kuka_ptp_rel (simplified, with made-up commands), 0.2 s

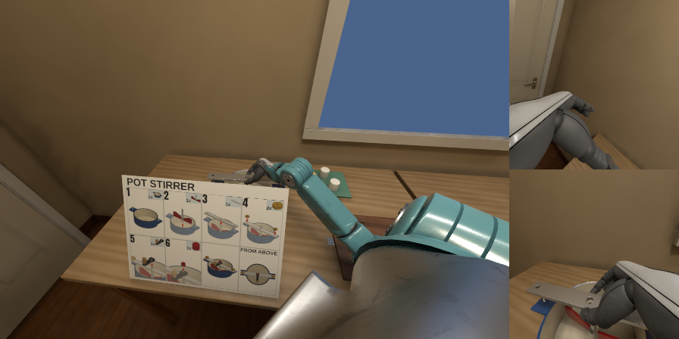R joints 1 29 11 122 25 -64 68, 497 -343 112, 51 50 -70, 70 -71 0, 15, tips 15 27 124, 15 68 125, 7 45 63. L joints 80 37 -20 103 71 -83 80, 531 160 523, 18 -88 -45, -98 -18 -3, 96, tips 15 12 123, 21 -106 124, 4 -106 125. Torso joints 357. Base. Head -40 40. Camera 117 -55 553, 58 -49 -64, -64 -76 0

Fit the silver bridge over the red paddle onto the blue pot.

R: PTP_REL {A1 -0.56, A2 -0.56, A3 -0.27, A4 -0.95, A5 -0.44, A6 1.48, A7 -0.49}
R: GRIP(0.0)
